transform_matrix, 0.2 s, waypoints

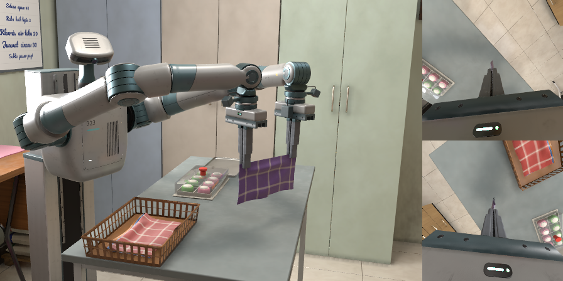R 694 33 206, 0 2 -100, -96 28 0, 2. L 751 231 207, 0 -2 -100, 96 -28 0, 2. Base. Camera 1380 -1154 569, -55 81 -21, 82 57 2
right matrix: -0.281 -0.960 0.005 0.694 -0.960 0.281 0.017 0.033 -0.018 0.000 -1.000 0.206; gripper: 0.002
left matrix: 0.277 0.961 -0.004 0.751 0.961 -0.278 -0.018 0.231 -0.018 0.001 -1.000 0.207; gripper: 0.002
base: 0.000 0.000 0.000

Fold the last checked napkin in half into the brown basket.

right matrix: -0.273 -0.962 0.003 0.693 -0.962 0.273 0.016 0.030 -0.016 0.001 -1.000 0.206; gripper: 0.004
left matrix: 0.269 0.963 -0.005 0.749 0.963 -0.269 -0.019 0.229 -0.019 0.000 -1.000 0.206; gripper: 0.003
